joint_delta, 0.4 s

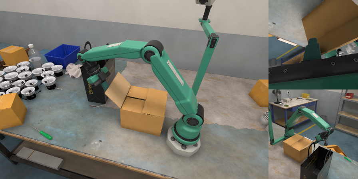R joints 7 35 74 104 16, 428 -54 973, -55 7 -83, -35 -92 15, 0. Camera 167 494 1472, 17 -76 -63, -97 -24 3

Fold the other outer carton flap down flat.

R525246781342458500
